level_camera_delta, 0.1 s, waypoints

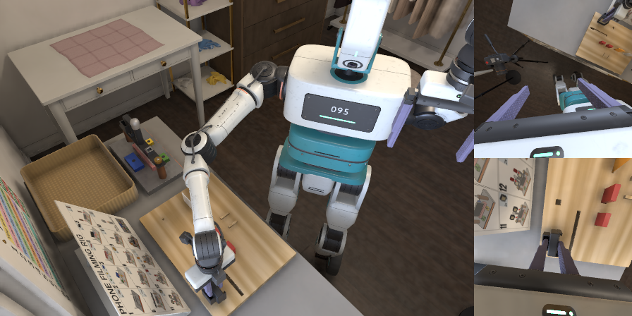R -76 968 363, 0 100 0, 76 0 65, 27. L 398 516 490, 0 100 0, -95 0 32, 128. Base. Camera 1052, -1 75 67, 100 1 0

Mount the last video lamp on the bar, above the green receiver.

R499500501499501500490 L500500500 B500500500
